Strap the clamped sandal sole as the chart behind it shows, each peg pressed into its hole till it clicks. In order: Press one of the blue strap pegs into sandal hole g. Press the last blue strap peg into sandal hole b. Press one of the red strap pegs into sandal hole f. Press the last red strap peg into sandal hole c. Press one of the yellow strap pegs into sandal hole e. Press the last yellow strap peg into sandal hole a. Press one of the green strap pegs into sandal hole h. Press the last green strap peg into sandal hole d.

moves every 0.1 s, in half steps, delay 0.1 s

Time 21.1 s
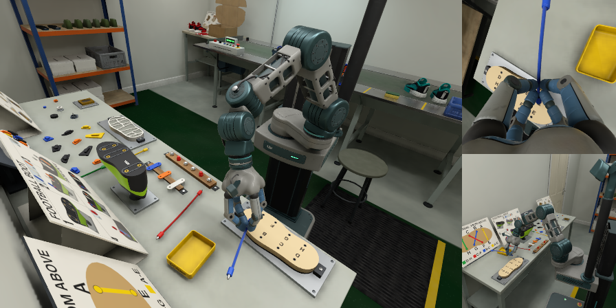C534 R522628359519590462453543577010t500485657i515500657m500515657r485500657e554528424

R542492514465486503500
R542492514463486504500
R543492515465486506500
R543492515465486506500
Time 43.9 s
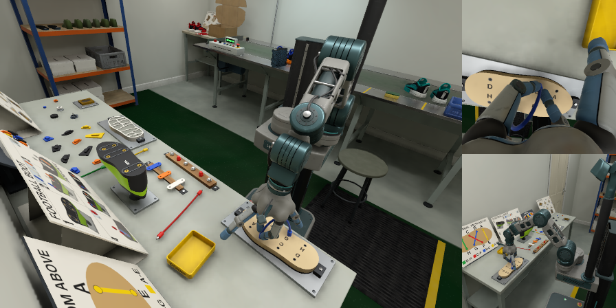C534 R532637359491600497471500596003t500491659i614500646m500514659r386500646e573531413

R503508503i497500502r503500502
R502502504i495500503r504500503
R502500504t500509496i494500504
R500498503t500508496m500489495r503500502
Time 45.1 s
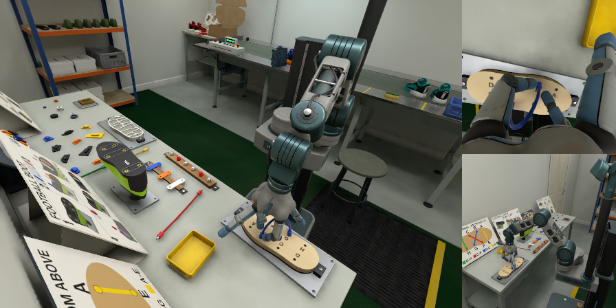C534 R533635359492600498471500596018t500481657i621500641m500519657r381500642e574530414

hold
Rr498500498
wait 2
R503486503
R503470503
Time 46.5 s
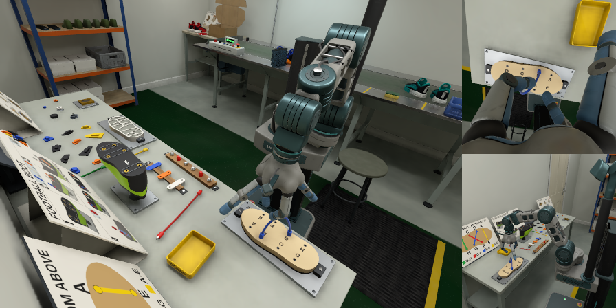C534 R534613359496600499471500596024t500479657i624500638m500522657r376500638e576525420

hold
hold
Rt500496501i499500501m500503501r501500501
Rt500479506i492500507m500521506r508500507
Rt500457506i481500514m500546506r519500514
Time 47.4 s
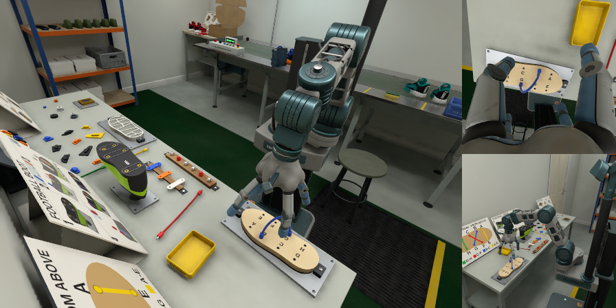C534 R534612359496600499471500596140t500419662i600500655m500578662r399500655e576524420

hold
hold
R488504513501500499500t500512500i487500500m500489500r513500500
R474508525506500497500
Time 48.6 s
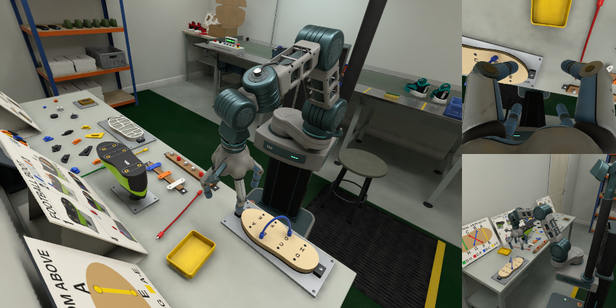C534 R507618381506599516468487594109t500438658i565500658m500567658r434500658e557527417

R421524568515500492500t500512500i488500500m500489500r511500500
R423528565515500492500t500512500i488500500m500489500r512500500
R436540558511498494500t500512500i488500500m500488500r512500500
R449550546508498497500t500512500i488500500m500488500r512500500
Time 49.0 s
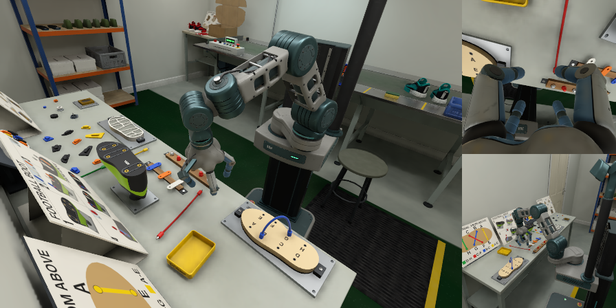C534 R490623396513596526467479592082t500452658i551500658m500554658r447500658e540531415

R469548531t500512500i487500500m500487500r513500500e447544478
R484538518t500506500i488500500m500487500r513500500
R496522510t500504500i494500500m500492500r506500500
Ri495500500m500493500r506500500
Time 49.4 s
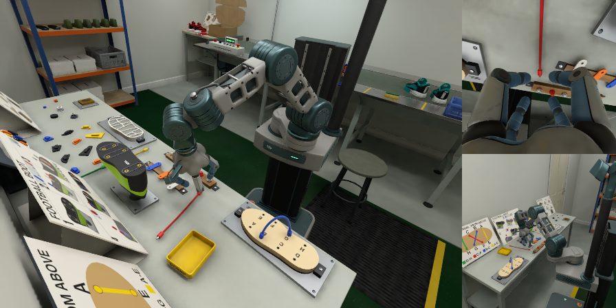C534 R482631403515594530465476591056t500466658i539500658m500541658r460500658e531537413

Rt500504499i496500499m500496499r504500499
Rt500503499r504500499
Rt500499500i499500500r502500500
Rt500498500
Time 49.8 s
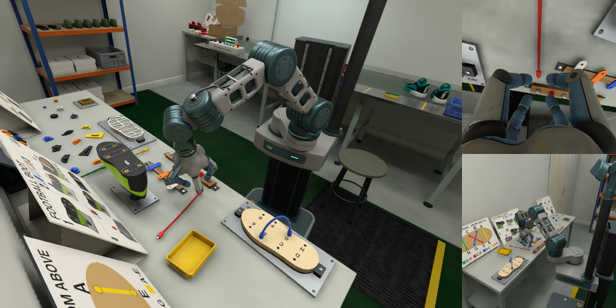C534 R481633403514594530465476591043t500470657i531500657m500532657r468500657e531537414

hold
hold
R503512503t500511500i488500500m500489500r512500500
R503526503r513500500
R503536500500502500500t500511500i487500499m500489500r513500499
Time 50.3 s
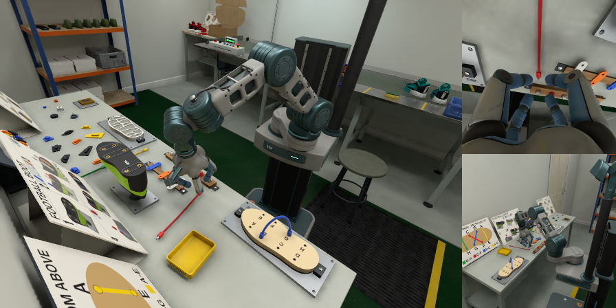C534 R481634403514594530465476591041t500470657i530500658m500530657r470500658e531537414

R503538500t500505500i494500499m500495500r506500499
R503536503497502500500t500505500i496500500m500495500r504500500
R503532503t500501500i499500500m500499500r501500500
R503528503t500503499i494500498m500494498r506500498
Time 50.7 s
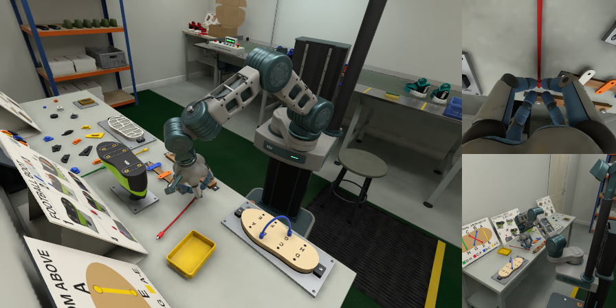C534 R481642403514595529467477591018t500482657i518500657m500519657r482500657e529541413

R501522501t500504497i492500496m500492496r508500496
R501518501t500502499i496500498m500496498r504500498
R503518503t500497501i505500501m500503501r496500501
R503512503500500500500t500493502i510500503m500508503r490500503
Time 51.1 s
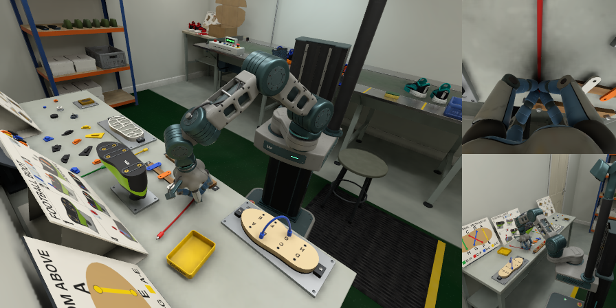C534 R481647403515595529467477591010t500485656i512500655m500514655r488500655e527543412

Rt500493502i511500503m500508502r490500502
Rt500501502i500500503m500502501r502500501
Rt500501502i499500502m500501500r504500500
hold
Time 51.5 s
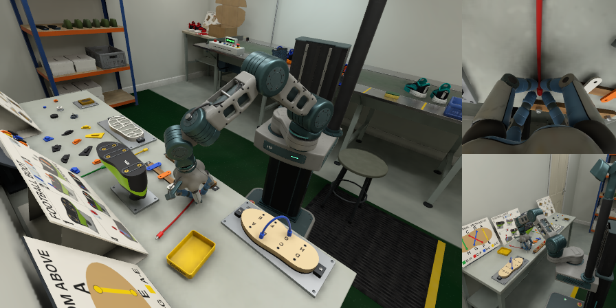C534 R481647403514595529467477592017t500484656i516500656m500521657r481500657e527543412

Rt500503501i497500501r505500500
Rt500503501i497500501
Rt500504500i496500500r505500500
Rt500499500i495500500r505500500
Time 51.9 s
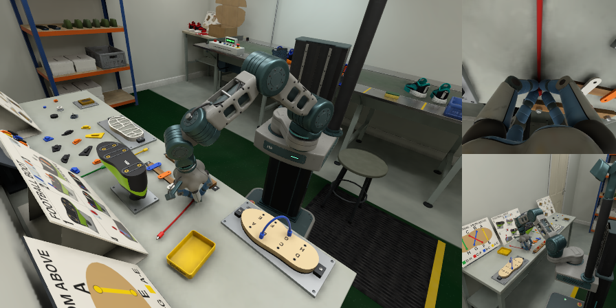C534 R481647403514595529467477592015t500486658i514500658m500521657r486500657e527543412

Ri494500500r501500500
Rt500503499i497500499m500498500r502500499
Rt500506498i493500496m500494498r507500496
Rt500508497i490500494m500491496r510500495
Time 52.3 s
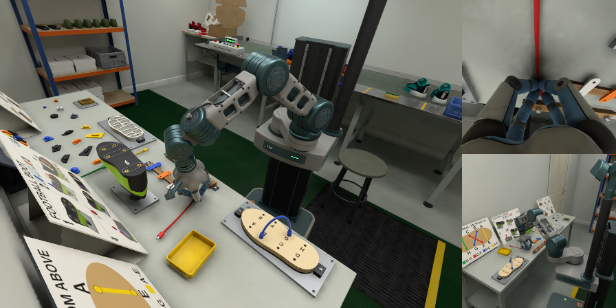C534 R481647403514595529467477592015t500486658i512500658m500520657r488500658e527543412

Rt500509496i488500493m500491496r511500494
Rt500508496i490500494m500495497r509500495
Rt500506497i492500495m500497499r506500496
hold
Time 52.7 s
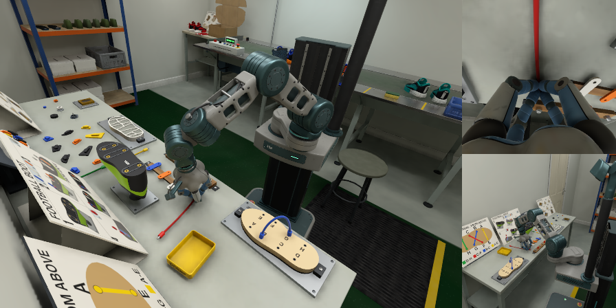C534 R481647403514595529467477592009t500487658i512500658m500516655r490500657e527543412

hold
R504496504500500500500
R504480504499500501500
R507458501492500503500i492500496
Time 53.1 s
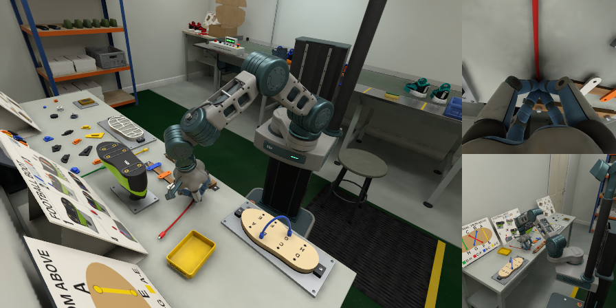C534 R481646403514595529467477591008t500487657i512500657m500514655r491500656e527543412

R510444498486500506500m500500499r505500498
R514432491482500508500t500505498i494500497m500501500r504500499
R520428481481500509500
R534444463485502508500
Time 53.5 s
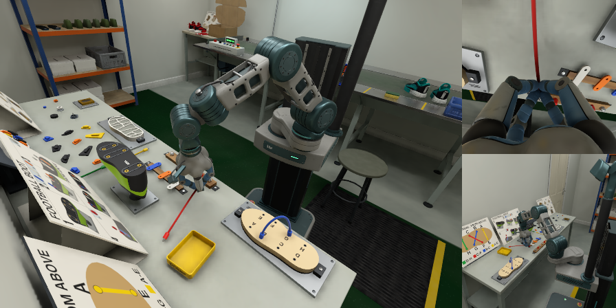C534 R483633401509598518468485593009t500487658i512500658m500515655r490500657e534535418

R548468449490502505500
R553488437496502502500
R555498434
R555500434499502499500e514528461
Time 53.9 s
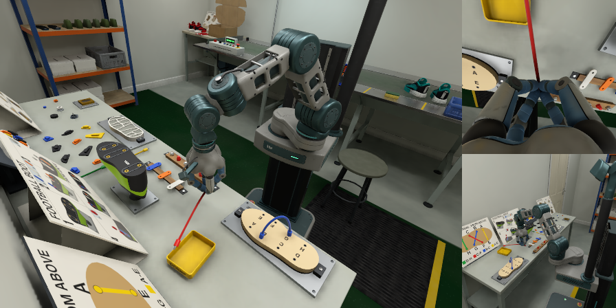C534 R492627389506599513469490595009t500487658i512500658m500515655r490500657e545530419

R555502434499502499500e510526460
R555502434500502500500e505522456
R553502434e508526456
R555504434
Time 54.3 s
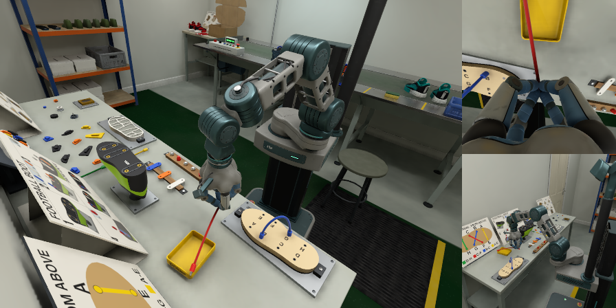C534 R502627376506599513471490595009t500487658i512500658m500515655r490500657e550532413

R553508440501500499500
R539518452506500497500
R527526468511500494500
R518530481511500494500
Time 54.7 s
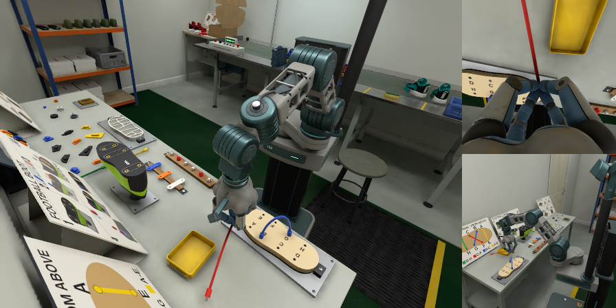C534 R513629361508598516470487595009t500487658i512500658m500515655r491500657e553536406

R511532488511500494500
R507534495512500492500
R504534498512500492500
R503534500511500494500
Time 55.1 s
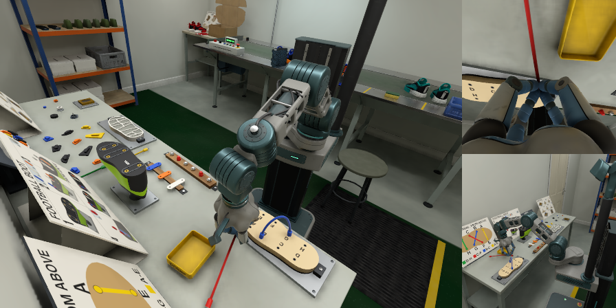C534 R515636359513596526470479593009t500487658i512500658m500515655r491500657e549543398

R504534501511500494500
R504532501508500494500
R503526503
R503514506
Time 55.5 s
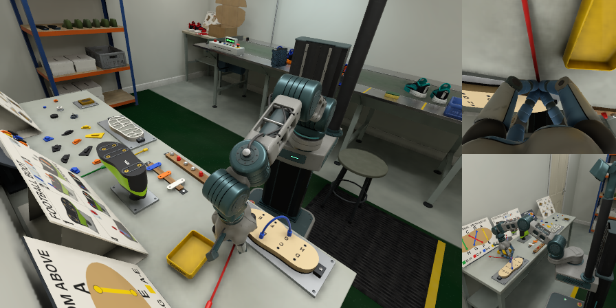C534 R515642358517593532469474591009t500487658i512500658m500515655r491500657e545550392

hold
hold
hold
hold
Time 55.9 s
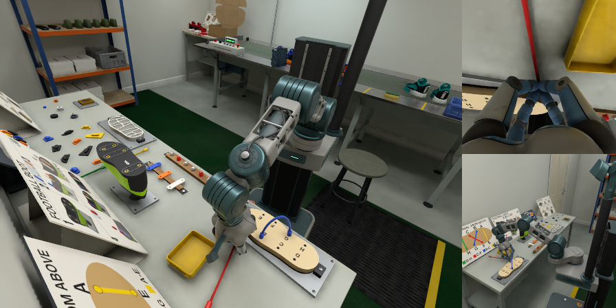C534 R515644358518593533468474591009t500487658i512500658m500515655r491500657e545551392

R503500503501500501500r503500498
Rt500501499i499500498m500502501r499500499
Rt500496499i505500499m500504502r493500500
R502502504t500493500i508500500m500505503r490500501
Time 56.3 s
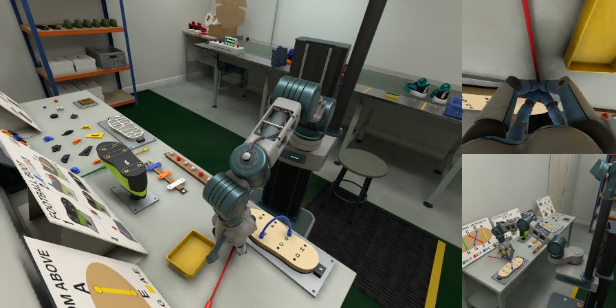C534 R515644358517593533469473591010t500487658i512500657m500516655r490500657e545551392

Rt500493500i508500501m500504502r491500501
Rt500496500i505500501
Rt500499500
hold
hold
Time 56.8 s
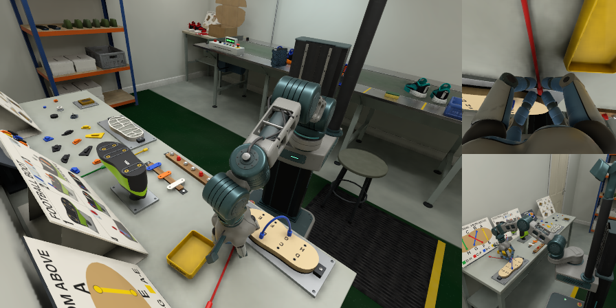C534 R515644358517593533469473591022t500479657i520500658m500520657r480500657e545551392

R503502503496500502500
R501502501492500503500
R500502500487500505500
R500504500487500505500
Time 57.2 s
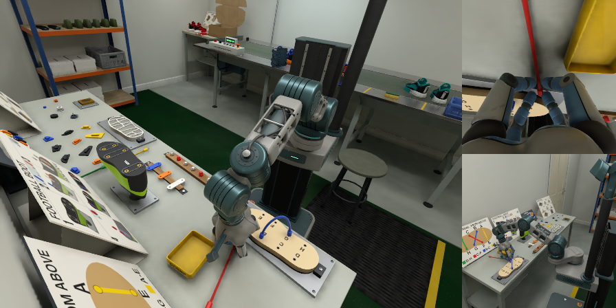C534 R515644358516594530469476592022t500480657i521500658m500520657r480500657e545551393

R500504500488502508500
R503506500489502506500
R503508500490500505500
R500510503
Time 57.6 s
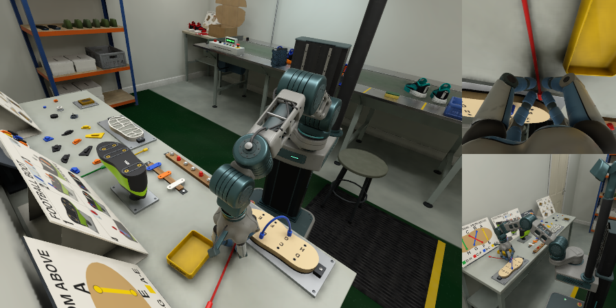C534 R515645357512597522470482594022t500480657i521500658m500521657r480500657e548548396

hold
R502504504499500501500
Rt500502500i497500500m500498500r502500500
R503500503t500505500i494500500m500495500r505500500
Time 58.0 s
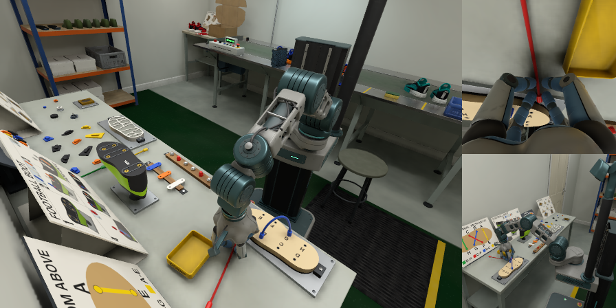C534 R514646357511597520470484594022t500480657i520500658m500521657r480500657e548548397

hold
Rt500505500i495500500m500501500r505500500
Rt500503499i495500498m500495498r504500498
Rt500505498i491500496m500491497r507500497
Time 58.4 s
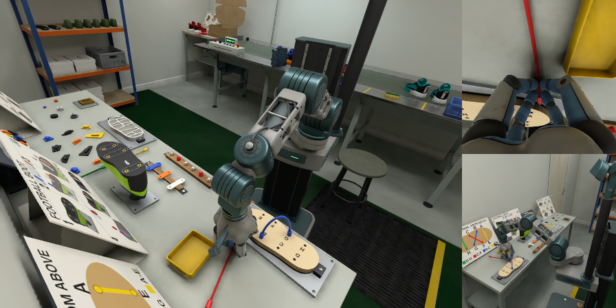C534 R514646357510597520470484594014t500484658i515500658m500518658r485500657e549547397

Ri493500497m500492498r505500498
Ri493500497m500493498
Rm500494497r505500498
Rm500493497
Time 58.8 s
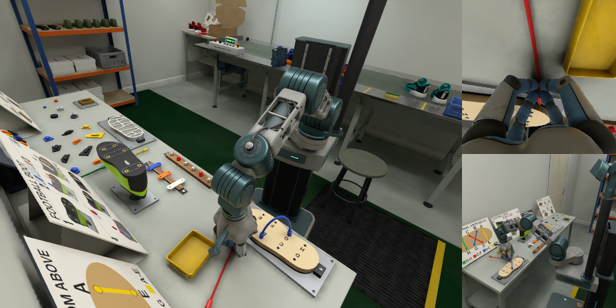C534 R514646357510597520470484594011t500485658i515500658m500515658r487500657e549547397

Rt500505498
Ri492500496
R502492504m500493496r506500497
R502478504497498500500
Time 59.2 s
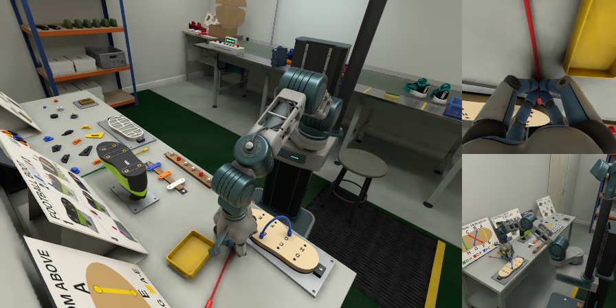C534 R514646357510597520470484594011t500485658i514500658m500515658r487500657e549547397

R502470504489494498500
R502468504481492496500m500493497
R502468507474490495500t500506497i490500495m500492496r507500496
R502468504469486493500t500507497i489500495m500491496r508500496
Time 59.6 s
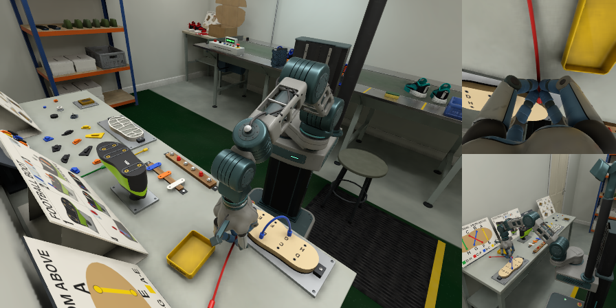C534 R514640357511599511466494594009t500485658i514500658m500514657r487500657e550543401

R505468507466484493500t500508496i488500494m500490495r509500495
R505470510464486494500i487500494m500489495r510500495
R510472512466486496500i488500494m500490495
R513474515466486496500
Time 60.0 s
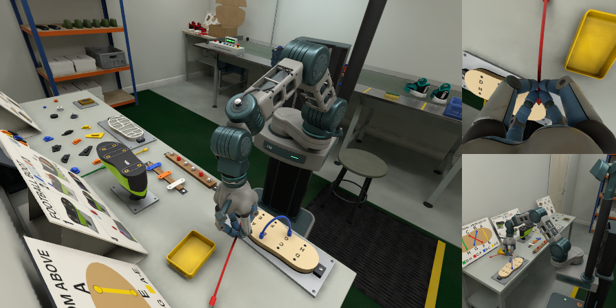C534 R515633357515598487456518588008t500485657i514500658m500513657r487500657e551535412

R519480518465484497500m500491495r509500495
R525484520465484497500i489500494
R528486523466486499500t500507497m500492496
R531488526465488500500r509500496e497502535
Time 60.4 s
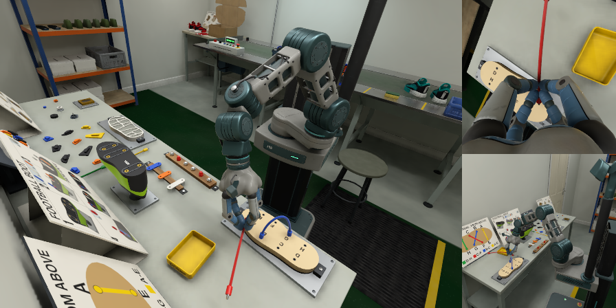C534 R519629360518592465447539575008t500486657i514500658m500513656r487500657e553529423

R534490526465488500500
R535490527463486501500
R532492524463486501500i490500495r508500496
R534492526465488503500t500506497m500493496
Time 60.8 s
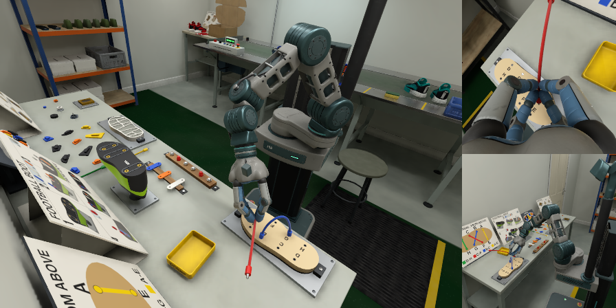C534 R525626364521582446440554559008t500486657i514500658m500513656r487500657e556528432

R535492527465490503500i491500495m500493497r507500496
R535492527465490503500
R534492526463490504500m500494497
R534492526463490507500
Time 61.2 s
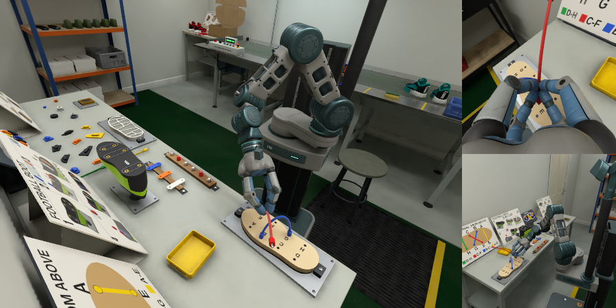C534 R533623368524563426434566536008t500486657i514500658m500513657r487500657e554529440

R534492526463490507500
R534494526465492506500m500493496e443534518
R533496523465492506500i490500495r508500496e434540515
R531500520466492507500e431550515
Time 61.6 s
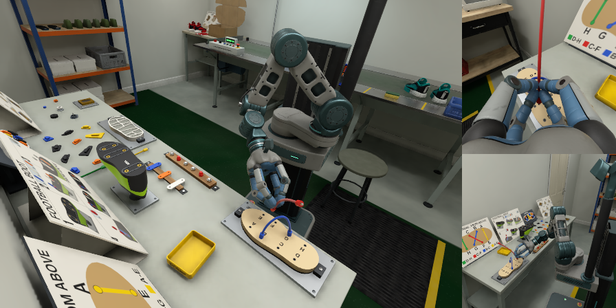C534 R540621373525543414428568513008t500486657i513500658m500513656r487500657e547534448

R526518510476494505500t500507497m500492496
R517542497487496502500e437558488
R510548493e442552477
R504538496
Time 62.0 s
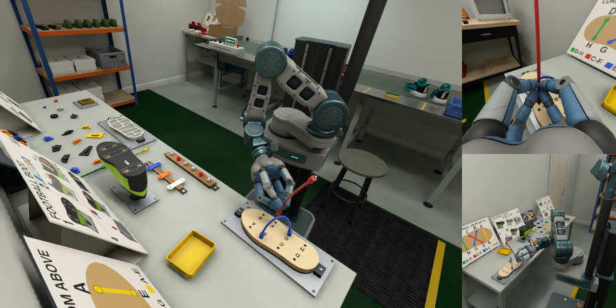C534 R545624374527531409426567501008t500486657i513500658m500513656r487500657e536544452

R503520503
hold
Rt500506497m500493497
R503502503
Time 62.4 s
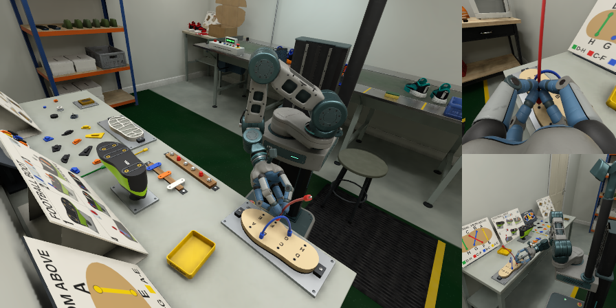C534 R545629373528531409426567500008t500486657i513500658m500513656r487500657e531548452

Rr507500496
hold
hold
hold
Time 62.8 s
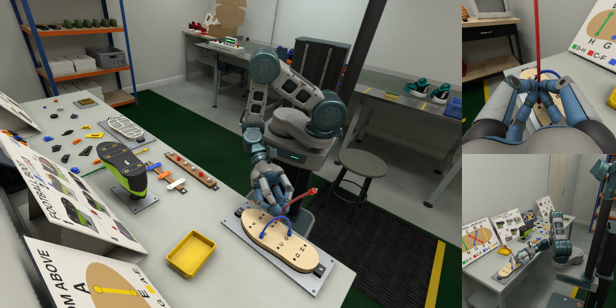C534 R545629373528531409426567500008t500485657i513500658m500513657r487500657e531548452

hold
Rr508500496
hold
hold
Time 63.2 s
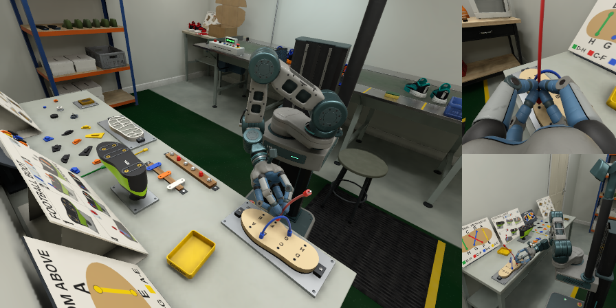C534 R545629373528531409426567500008t500486657i513500658m500513657r487500657e531548452

hold
R500508506
R499516507
R499516507
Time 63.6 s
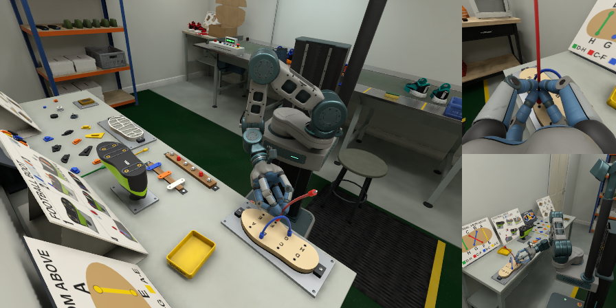C534 R545630373528531409426567500008t500485657i513500658m500513657r487500657e531549452

R502512504
R503510500
R503508500
R503508500
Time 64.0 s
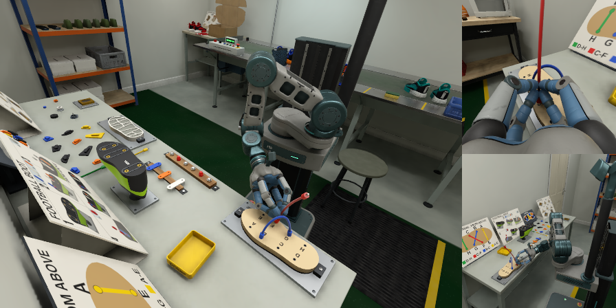C534 R545632373528531409426567500008t500485657i513500658m500512657r487500657e530551452

R503510500e474510481
R502512504
R499512507
R499514510
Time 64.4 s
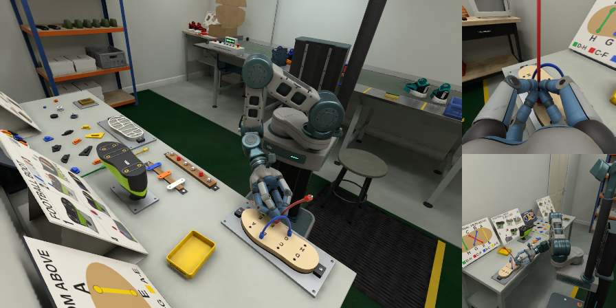C534 R545633372528530409426567500008t500485657i514500658m500512656r488500656e527552452

R499516510
R499520510
R499524510
R499528507
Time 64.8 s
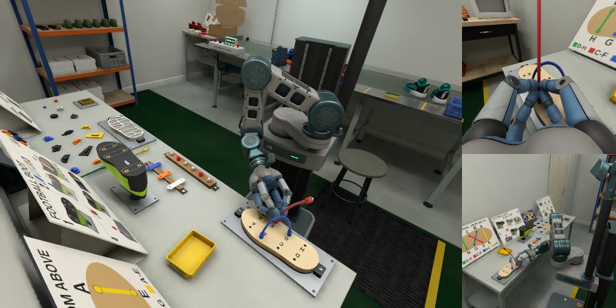C534 R545634373528529408426567499007t500485657i514500658m500511656r488500656e526554453

R499530507r506500497
R499532507
hold
R499530507i491500495
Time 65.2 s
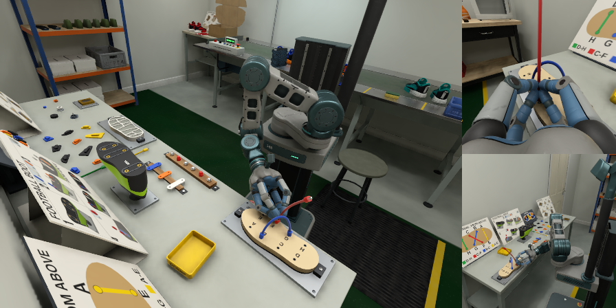C534 R545634373528527408426567498006t500485657i513500658m500511656r488500656e525556453

hold
hold
R499526507i492500496m500496498
R499520507t500499501i502500501m500503501r498500501
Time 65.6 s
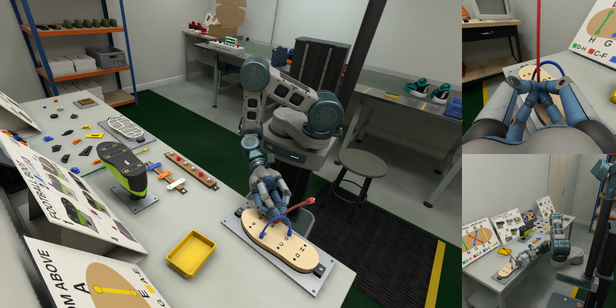C534 R545634373528527408426567498003t500488656i511500656m500511656r488500656e525556453

R500516506m500504502r497500502
R500512506
R500506506
R499502504m500505503r496500502
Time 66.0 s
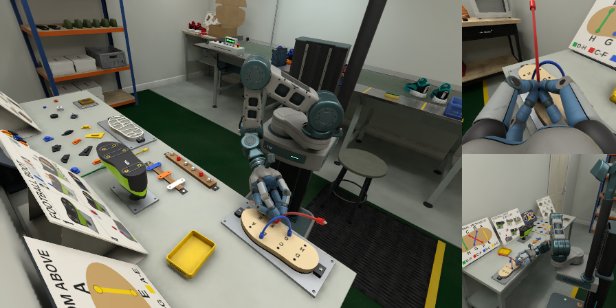C534 R544634374528529408426567499005t500487657i513500657m500511656r488500656e526554453

R500498503r496500502
R503494503m500504502
R503492503
R504490501m500499499r501500500
